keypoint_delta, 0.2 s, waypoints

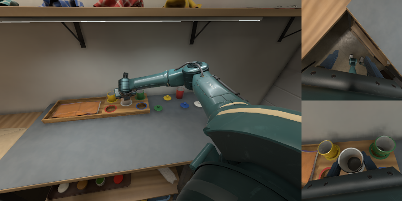R -160 408 612, -21 71 67, 95 -2 31, 58. L -437 344 41, -9 99 10, 74 0 67, 80. Base. Head -42 36. Camera 483, 0 59 81, 100 0 0

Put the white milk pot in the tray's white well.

R500509500505501501496501498 L501500499498500502498500502 B500500500 E502500
